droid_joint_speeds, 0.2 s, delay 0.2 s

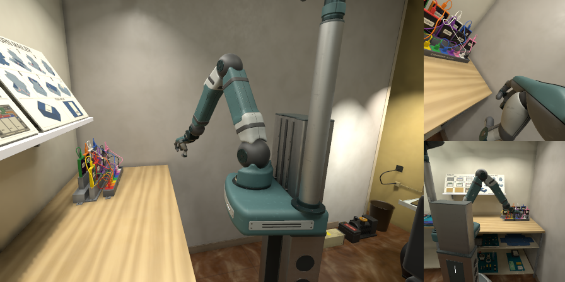R joints 58 20 125 -17 -4, 359 -460 179, 10 -25 -96, 56 -79 26, 28, tips 17 17 106, 16 77 108, 6 44 74. Torso joints 650. Base. Camera 251 696 501, -6 -98 -20, -100 6 3

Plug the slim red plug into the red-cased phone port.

[0.15, -0.10, 0.04, 0.38, -0.82, 0.70, 0.000, 0.000, 0.000, 0.000, 0.000, 0.000, 0.000, 0.000, 0.000, 0.000, 0.000, 0.000, 0.00]
